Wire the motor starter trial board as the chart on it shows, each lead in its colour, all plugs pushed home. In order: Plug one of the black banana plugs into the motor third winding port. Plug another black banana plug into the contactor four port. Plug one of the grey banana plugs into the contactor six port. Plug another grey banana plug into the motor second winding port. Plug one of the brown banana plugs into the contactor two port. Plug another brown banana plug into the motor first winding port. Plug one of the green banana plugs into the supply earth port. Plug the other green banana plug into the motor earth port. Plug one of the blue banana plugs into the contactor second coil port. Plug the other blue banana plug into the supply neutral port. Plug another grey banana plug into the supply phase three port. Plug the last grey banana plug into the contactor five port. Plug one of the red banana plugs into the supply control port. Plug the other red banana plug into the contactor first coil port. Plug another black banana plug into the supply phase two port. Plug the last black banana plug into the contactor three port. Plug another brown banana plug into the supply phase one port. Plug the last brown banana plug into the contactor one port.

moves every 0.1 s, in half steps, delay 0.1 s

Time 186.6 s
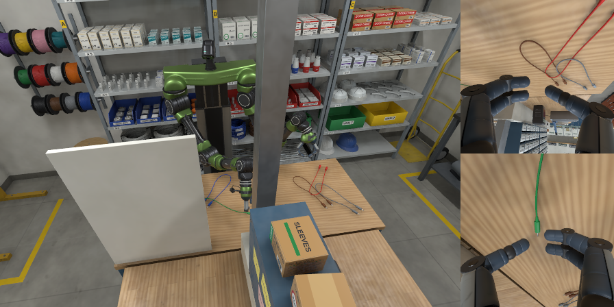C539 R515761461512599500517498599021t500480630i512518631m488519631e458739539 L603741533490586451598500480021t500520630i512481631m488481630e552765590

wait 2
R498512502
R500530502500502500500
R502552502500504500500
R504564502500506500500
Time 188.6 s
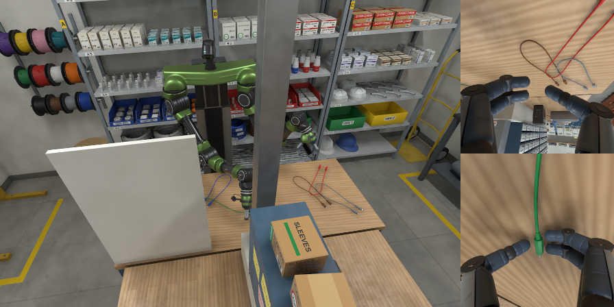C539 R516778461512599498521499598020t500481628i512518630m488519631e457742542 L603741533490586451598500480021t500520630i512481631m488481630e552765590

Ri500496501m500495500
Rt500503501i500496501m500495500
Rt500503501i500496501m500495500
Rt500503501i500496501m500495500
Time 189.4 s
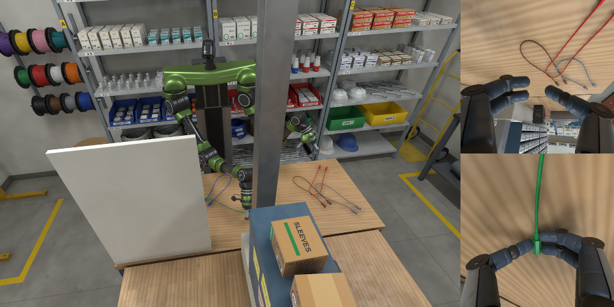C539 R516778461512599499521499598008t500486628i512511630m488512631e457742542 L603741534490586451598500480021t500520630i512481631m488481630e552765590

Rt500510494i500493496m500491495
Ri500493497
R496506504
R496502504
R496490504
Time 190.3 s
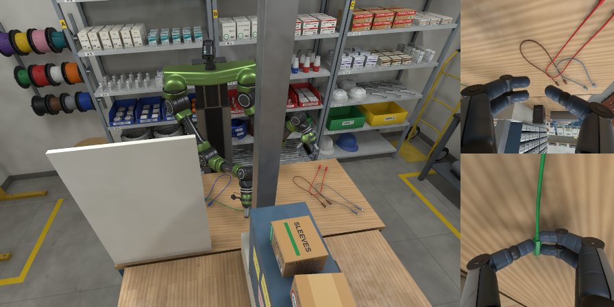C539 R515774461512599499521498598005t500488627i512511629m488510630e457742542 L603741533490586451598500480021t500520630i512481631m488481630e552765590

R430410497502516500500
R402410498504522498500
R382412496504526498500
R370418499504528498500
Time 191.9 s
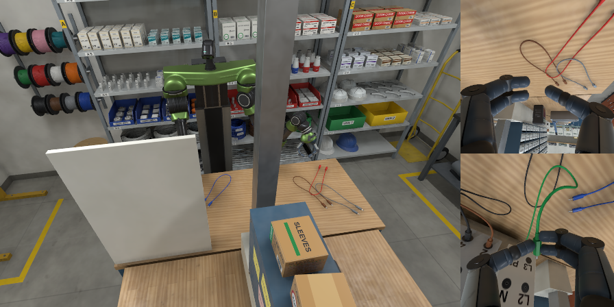C539 R430735462515596478569506572005t500488627i512511629m488510630e425752537 L603741533489586451598500480021t500520630i512481631m488481630e552765590

R344500493502528498500
R346506487506530496500
R348512479512532492500
R349520471516532490500
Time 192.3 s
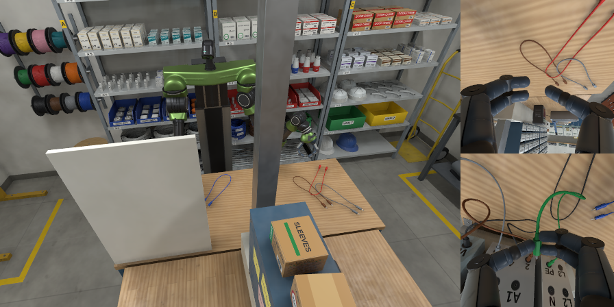C539 R404736460513596477580504560005t500488627i512511629m488510630e413752535 L603741533489586451598500480021t500520630i512481631m488481630e552765590

R353524465520532486500
R361528461522532484500
R373532454522532484500
R387534448520530484500
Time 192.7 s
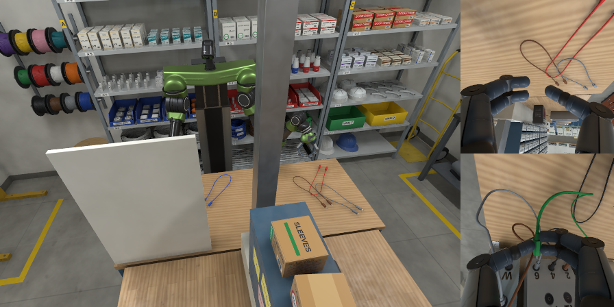C539 R380740454518597486590490543005t500488627i512511629m488510630e400746530 L602741533490586451598500480021t500520630i512481631m488481630e552765590

R401536444520528486500
R423532440516524488500
R449528435512518490500
R475520432506512494500
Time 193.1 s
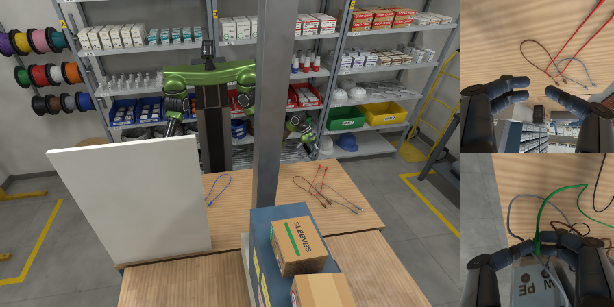C539 R364746444525597494594477527005t500489627i512511629m488510630e389736523 L602741533490586451598500480021t500520630i512481631m488481630e552765590

R493514432
R505510440500502500500
R509506454
R507504472
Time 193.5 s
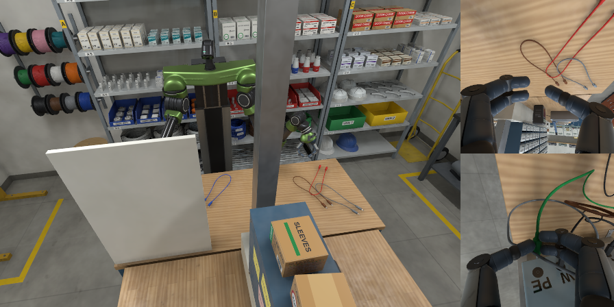C539 R362749433527596495594474523005t500489627i512511629m488510630e387726516 L602741533490586451598500480021t500520630i512481631m488481630e552765590

R506500486
hold
R502498500
hold
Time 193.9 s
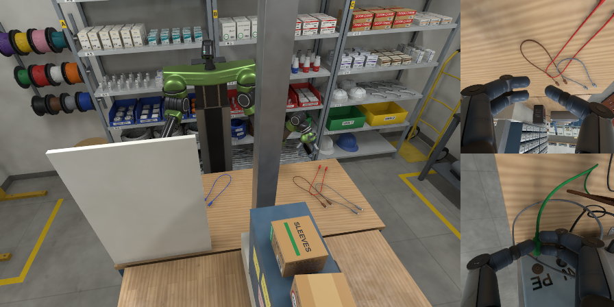C539 R363750430527596495594475523005t500489627i512511629m488510630e387723514 L602741533490586451598500480021t500520630i512481631m488481630e552765590

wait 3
R502498502
hold
hold
R504500492498498500500
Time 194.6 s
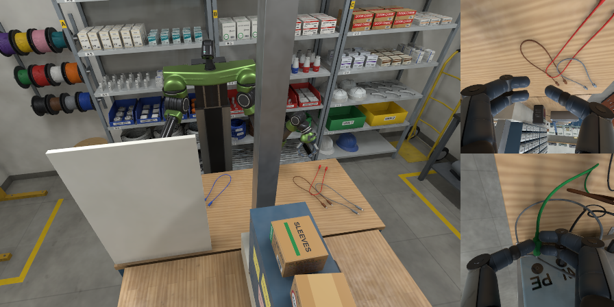C539 R363750430527596495594475523005t500489627i512511629m488510630e388723514 L602741533490586451598500480021t500520630i512481631m488481630e552765590

R506500482498494500500
R507500474
R505498474
R506498476498500502500
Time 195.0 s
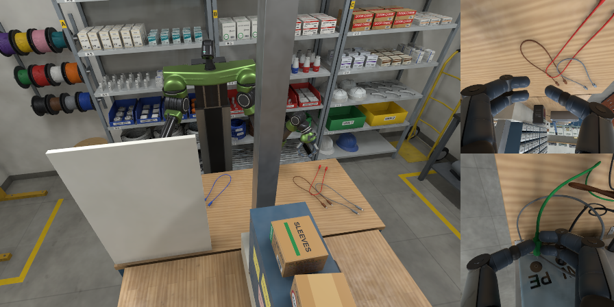C539 R364750427527596495593475525005t500489627i512511629m488510630e388721513 L602741533490586451598500480021t500520630i512481631m488481630e552765590

R504498478
R504496482
R502496486
R502498490
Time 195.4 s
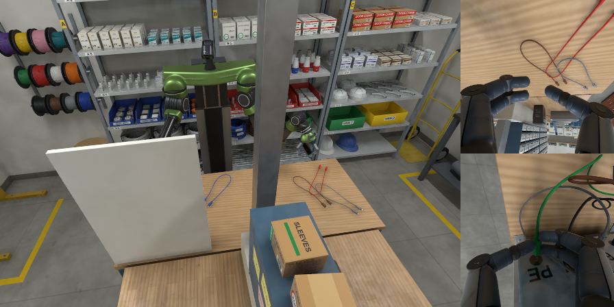C539 R364750423527596494594476526005t500489627i512511629m488510630e388717511 L602741533490586451598500480021t500520630i512481631m488481630e552765590

hold
R502498498
hold
hold
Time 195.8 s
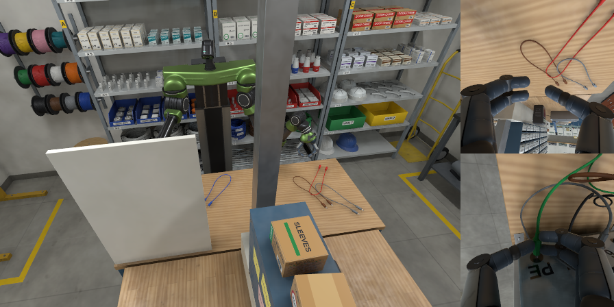C539 R364750422527596494594476526005t500489627i512511629m488510630e388715510 L602741534490586451598500480021t500520630i512481631m488481630e552765590

R502498494t500512493i500490495m500488494
R504498488t500513492i500489494m500488493
R504496482
R506496482t500513492m500487493
R506496482
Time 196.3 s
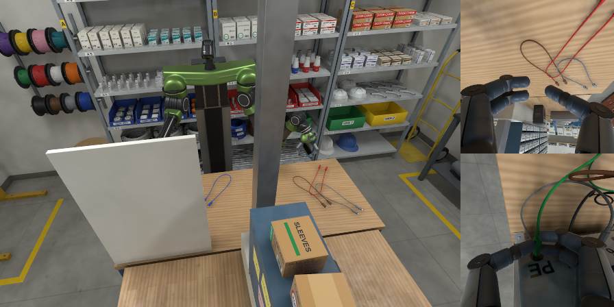C539 R364750421527596494594476526004t500489626i512511630m488510630e388713510 L602741534490586451598500480021t500520630i512481631m488481630e552765590

R506498480
hold
hold
R504498496
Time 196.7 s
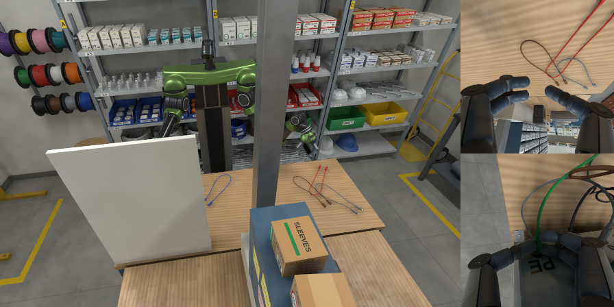C539 R365750419527596494594476526004t500490626i512511630m488511631e388710508 L602741534490586451598500480021t500520630i512481631m488481630e552765590

R502498502
hold
hold
hold
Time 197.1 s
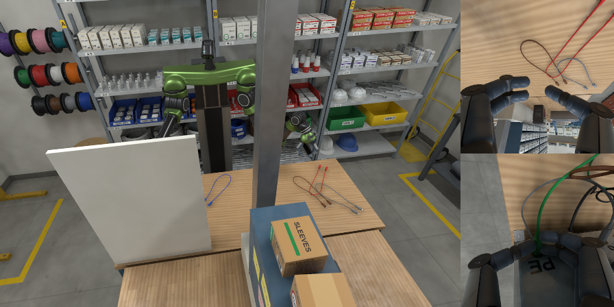C539 R365750419526596494594476526004t500490626i512511630m488511631e388712509 L602741533490586451598500480021t500520630i512481631m488481630e552765590

R504498500
hold
hold
Rt500511493i500489494m500488493 L484502494502502500500
R504498502t500503498i500497497m500496496 L464506487504504500500
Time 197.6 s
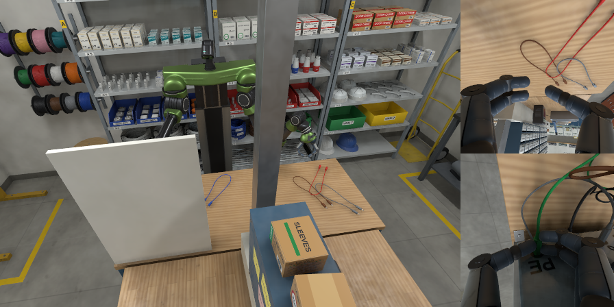C539 R365750420527596494594476526004t500490626i512511630m488511631e388712509 L602741533490586451598500480021t500520630i512481631m488481630e552765590

Rt500494502i500505500m500505499 L431510471508508500500
R502498504t500491503i500508501m500508500 L405516458510510500500
Rt500491503i500508501m500508500 L383520448512512500500
R500498508t500493503i500505501m500507501 L371522445514514500500
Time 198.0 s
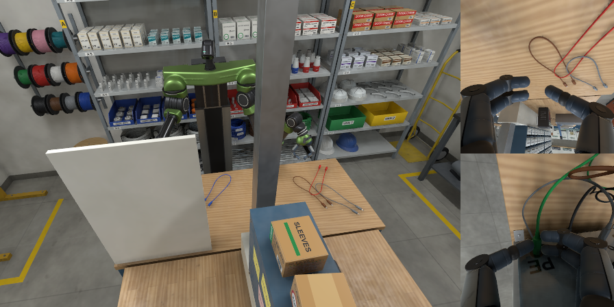C539 R365750420526596493594476526009t500487627i512513630m488513630e388712509 L595742530489588454597501477021t500520630i512481631m488481630e547766589

R496494520t500498501i500502500m500505500 L365520443514516498500
R495492534 L363520443514516496500
R491490550 L361522443512516492500
R487486564 L361522443512516492500
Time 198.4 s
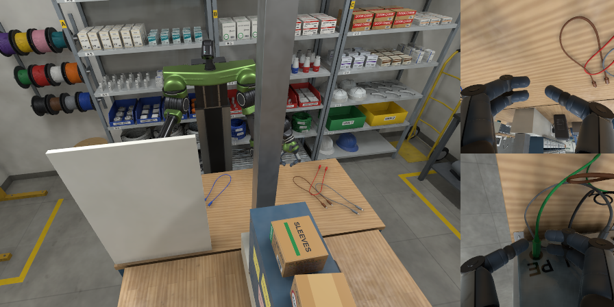C539 R364749422526596494594476526023t500479630i512519631m488521630e388715510 L571746519486592463595502469021t500520630i512481631m488481630e537767585

R484482582m500500501 L363522443510516490500
R482476596498498498500 L363522443510516490500
R482474610494498496500m500499500 L363522443510516488500
R482476616490496496500 L363522443508518488500
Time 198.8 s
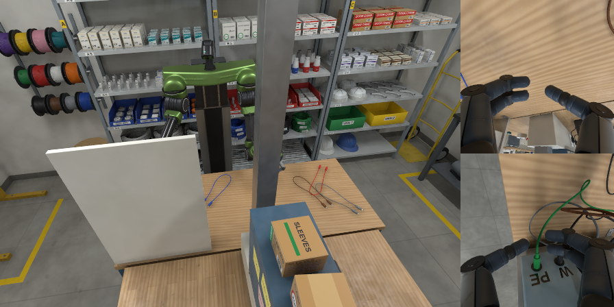C539 R362747434526596493594476526023t500480630i512519630m488521631e387727517 L547750509489595471592498460021t500520630i512481631m488481630e527768582

R484482620484494496500m500498499 L367522445506518486500
R488486620478492496500m500498500 L375522448504516486500
R490488622474490499500 L399516460502512488500
R490488624472490499500 L427510471500510492500
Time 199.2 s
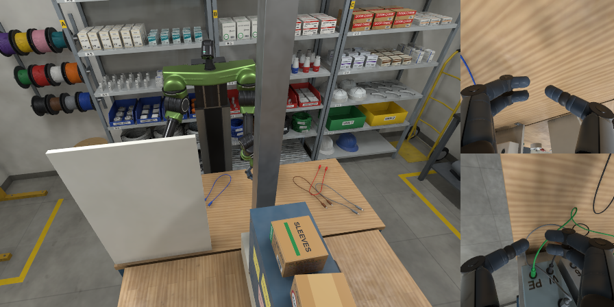C539 R359744450528595487593477529022t500480630i512519630m488520631e385741529 L527754501494597475588493452021t500520630i512481631m488481630e518767579

R491486632470488503500 L460506485500506496500
R493486638468486505500
R493486642468486511500
R493488640468486513500
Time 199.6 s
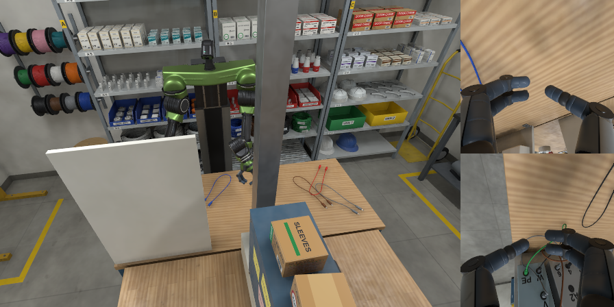C539 R357742474528591470591485539022t500480630i512519630m488518631e385754546 L515756496498597476584489448021t500520630i512481631m488481630e514766577

R492490616474488513500
R496492586482490508500
R497494550490494506500
hold
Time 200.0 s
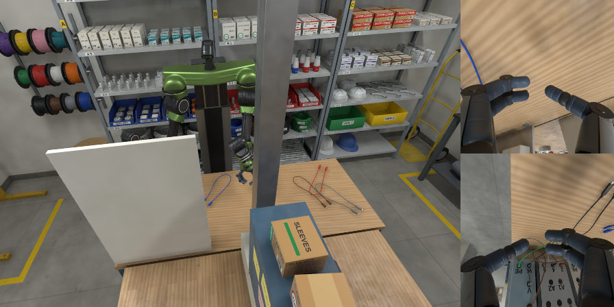C539 R356740494524587458588498547022t500480630i512519630m488518631e387763563 L515756496498597476584489447021t500520630i512481631m488481630e514766577

hold
hold
hold
R502498504
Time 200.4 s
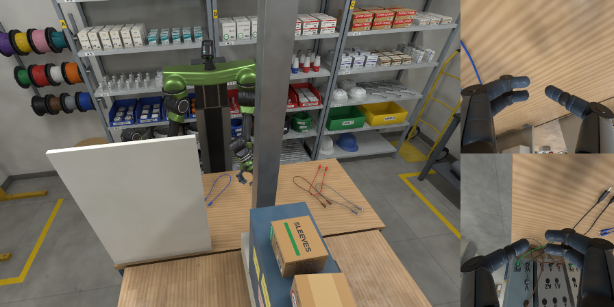C539 R355740496524587456588500548022t500480630i512519630m488518631e387764565 L515756496498597476584489447021t500520630i512481631m488481630e514766577

hold
L504500502
R504498504
hold
L504498504
hold
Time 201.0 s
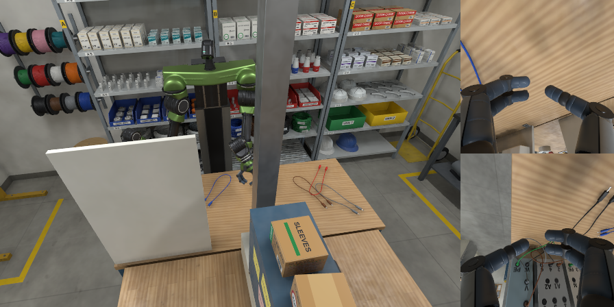C539 R356740497524587456588500548022t500480630i512519630m488518631e387764565 L515756496498597476584489447021t500520630i512481631m488481630e514766577

hold
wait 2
R500492502 L502494502
R500484502e500484500 L502484502e500484500
R502470502e500470500 L502470502e500470500
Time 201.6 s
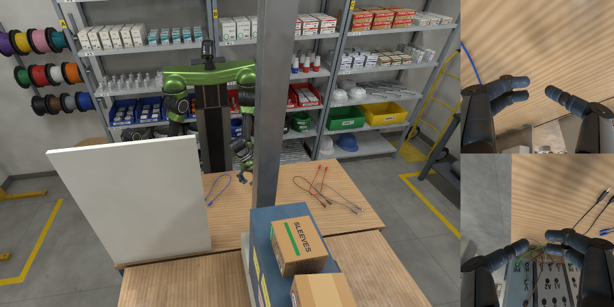C539 R356740497524587456588500548022t500480630i512519630m488518631e387764565 L515756496498597476584489447021t500520630i512481631m488481630e514766577

R502458502e502456502 L500458502e500456502
R502446504e500448498 L500448502e500450498
R502434504e494442492 L502436502e498444492
R502434502e494442492 L502434502e498442492
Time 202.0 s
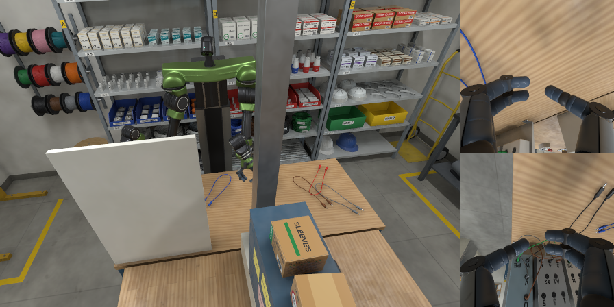C539 R356734497524587456588500548022t500480630i512519630m488518631e387758565 L515750496498597476584489447021t500520630i512481631m488481630e514760577

R502438502e496442494 L502438502e500444494
R502444502e498446498 L502444502e500446498
R502444502e498446498 L502446502e500448500
R502446502e500448500 L502448504e500448500
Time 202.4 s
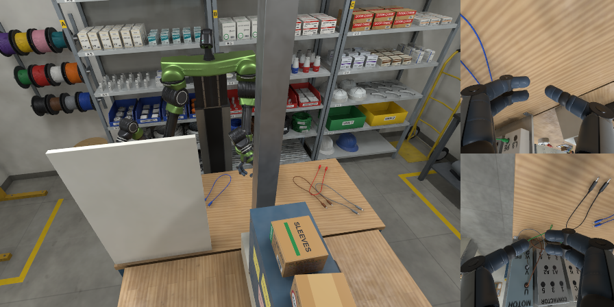C539 R356724497524587456588500548022t500480630i512519630m488518631e386749564 L515740496498597476584489447021t500520630i512481631m488481630e514750576

R502444502e500446498 L502446504e500448500
R502444504e500446498 L502446502e500446498
R502446504e500446500 L502446502e500446500
R502446504e500446500 L502446502e500446500
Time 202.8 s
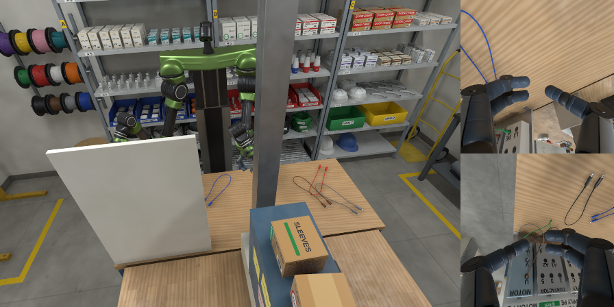C539 R356715497524587456588500548022t500480630i512519630m488518631e386740564 L515731496498597476584489447021t500520630i512481631m488481630e514741576

R502444502e500446500 L502446502e500446500
R502444502e500446498 L502446502e500446500
R502444502e500446500 L502446502e500446500
R502446502e500446500 L502446504e500446500
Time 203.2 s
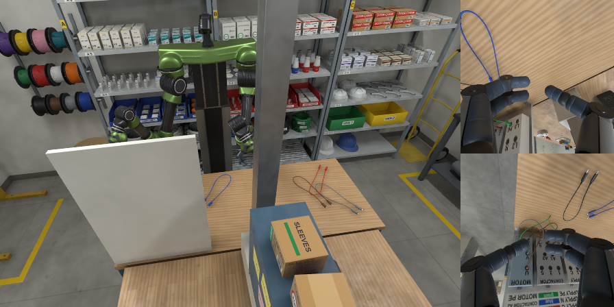C539 R356705497524587456588500548022t500480630i512519630m488518631e386731564 L515721496498597476584489447021t500520630i512481631m488481630e514732576

R502446504e500446500 L502446504e500446500
R502446504e500446500 L500446504e500446500
R502444504e500446500 L500446502e500446500
R502446502e502446502 L502448502e500446502
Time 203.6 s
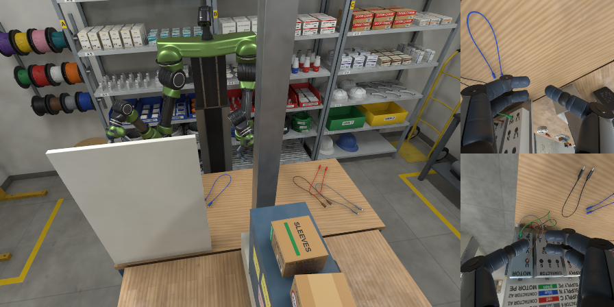C539 R356697497524587456588500548022t500480630i512519630m488518631e386722564 L515713496498597476584489447021t500520630i512481631m488481630e514723576

R502454502e506450506 L502456502e502448508
R502466502e508460508 L502468502e502458508
R502480504e506476506 L502480504e502474506
hold
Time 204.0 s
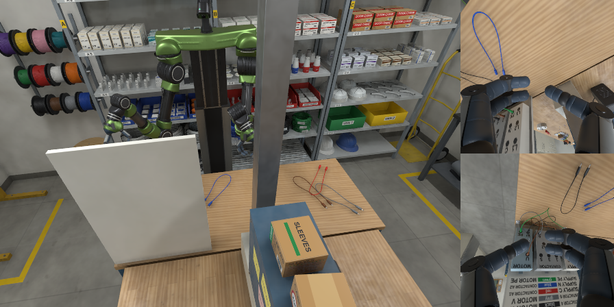C539 R356689497524587456588500548022t500480630i512519630m488518631e387713565 L515705496498597476584489447021t500520630i512481631m488481630e514715577

hold
hold
hold
R502496502 L502498502 B500496500
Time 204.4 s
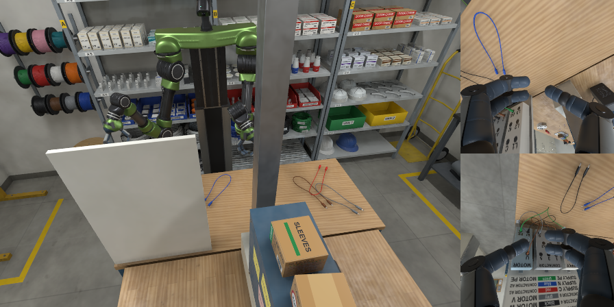C539 R356688497524587456588500548022t500480630i512519630m488518631e387712565 L515704496498597476584489447021t500520630i512481631m488481630e514714577

B500488500
B500477500
B500466500
R488504500500500498500 B500457500
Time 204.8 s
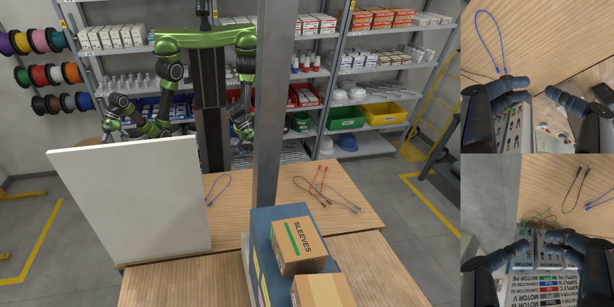C539 R352687496523587456588501548022t500480630i512519630m488518631e383712564 L512704495497597476584490447021t500520630i512481631m488481630e509714576

B500450500
B500445499
B500443499
B501443500
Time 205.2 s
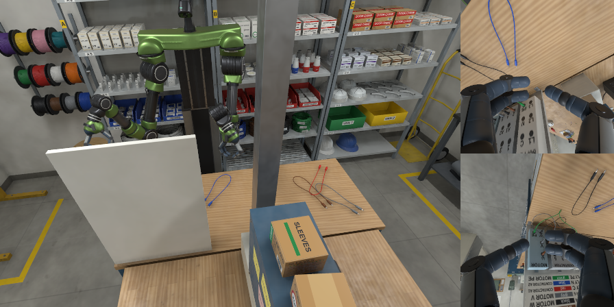C539 R330688493524587456588500548022t500480630i512519630m488518631e362712561 L490704492497597476584489447021t500520630i512481631m488481630e488714573

R504496504 B501445500
B500449500
B500456500
B500463500
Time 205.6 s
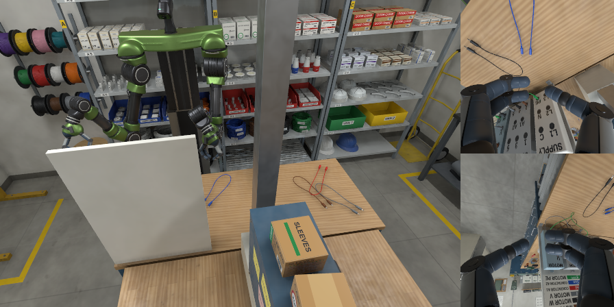C539 R309688490524587456588500548022t500480630i512519630m488518631e338712558 L468704489498597476584489447021t500520630i512481631m488481630e465714570

B500473500
B500484500
hold
hold
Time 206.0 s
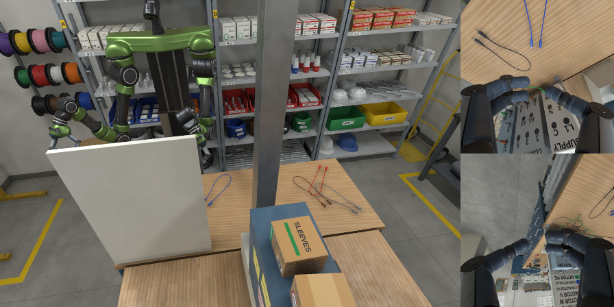C539 R293688487524587456588500548022t500480630i512519630m488518631e326712556 L453704486498597476584489447021t500520630i512481631m488481630e453714568

hold
hold
hold
hold
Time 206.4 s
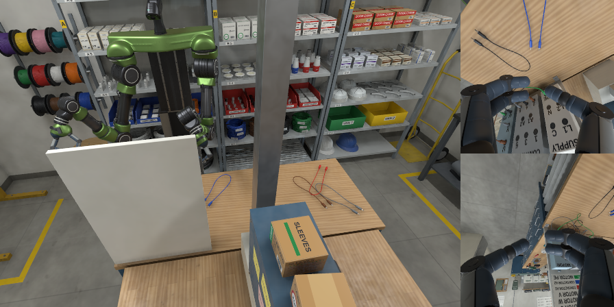C539 R295687487523587456588500548022t500480630i512519630m488518631e326712556 L455704487497597476584490447021t500520630i512481631m488481630e453714568

hold
hold
hold
hold
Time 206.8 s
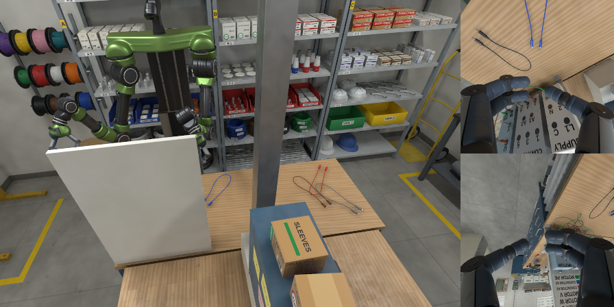C539 R294688487524587456588500548022t500480630i512519630m488518631e326712556 L453704486498597476584489447021t500520630i512481631m488481630e453714568

hold
hold
L500516502
L500538502502498500500
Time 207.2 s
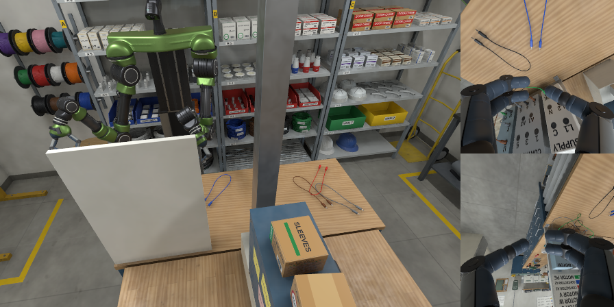C539 R294688487524587456588500548022t500480630i512519630m488518631e326712556 L454704486497597476584489447021t500520630i512481631m488481630e453714568

L502574502506498500500
L500604500508496502500
L500628500508496502500
L500642500508496504500
